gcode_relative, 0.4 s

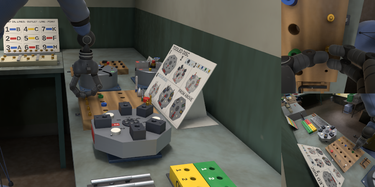R 481 -391 859, -3 2 -100, -92 39 4, 0, tips 0 -11 158, 15 10 160, -15 8 159. Camera -167 -1609 1356, 59 74 -33, 79 -61 3

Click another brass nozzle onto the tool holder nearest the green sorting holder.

G91 G1 X0.2 Y-1.9 Z20.0
